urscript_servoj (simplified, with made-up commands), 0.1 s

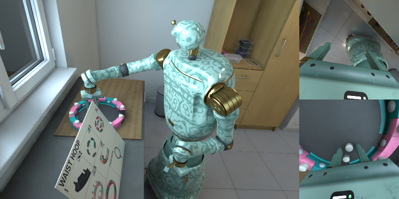R joints 60 45 -46 91 107 -126 -12, 537 -319 824, 0 1 -100, 100 -1 0, 44. L joints -16 -1 0 136 51 -138 52, 254 237 690, 0 0 -100, 0 -100 0, 110. Torso joints 250. Base. Camera 697 665 1533, -42 -73 -54, -89 45 8
right: servoj([1.0535, 0.7930, -0.7985, 1.5953, 1.8710, -2.2071, -0.2169])
right: rq_move(153)
left: servoj([-0.2869, -0.0214, -0.0087, 2.3683, 0.8919, -2.4080, 0.9057])
left: rq_move(0)
set_torso([0.250])
set_base([0.000, 0.000, 0.0000])

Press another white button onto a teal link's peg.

right: servoj([1.0335, 0.7843, -0.7922, 1.5846, 1.8362, -2.1825, -0.2418])
